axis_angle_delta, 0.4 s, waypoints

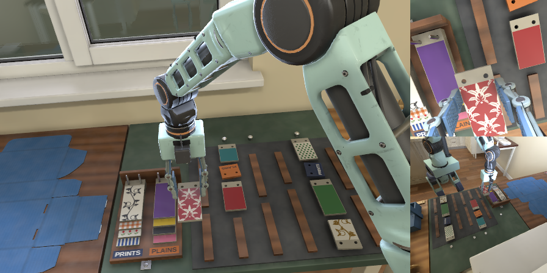R 521 143 107, -1 0 -100, -34 -94 0, 55. Camera -15 299 703, 73 -28 -62, -40 -91 -5

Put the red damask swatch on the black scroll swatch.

position: 10.0 9.3 -0.2; rotation: 0.49 -0.87 0.07 0.6; gripper: 4.6
